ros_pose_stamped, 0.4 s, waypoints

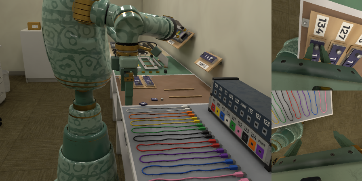R 159 -580 289, 0 0 -100, 0 -100 0, 110. L 271 445 41, 0 0 -100, 100 -1 0, 23. Base. Camera 75 -1277 557, 15 93 -34, 99 -15 3
right_pose: {position: {x: 0.1592, y: -0.5797, z: 0.2892}, orientation: {x: 1.000, y: -0.001, z: -0.002, w: 0.000}}
right_gripper: {position: 0.1100}
left_pose: {position: {x: 0.2709, y: 0.4449, z: 0.0412}, orientation: {x: 0.710, y: 0.704, z: 0.000, w: 0.001}}
left_gripper: {position: 0.0230}
base: {forward: 0.0000, left: 0.0000, turn_left: 0.000}

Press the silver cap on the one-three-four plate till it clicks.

right_pose: {position: {x: 0.1594, y: -0.5799, z: 0.2893}, orientation: {x: 1.000, y: 0.000, z: 0.000, w: 0.000}}
left_pose: {position: {x: 0.2703, y: 0.4446, z: 0.0556}, orientation: {x: 0.712, y: 0.702, z: 0.003, w: 0.002}}
base: {forward: 0.0000, left: -0.0001, turn_left: 0.001}
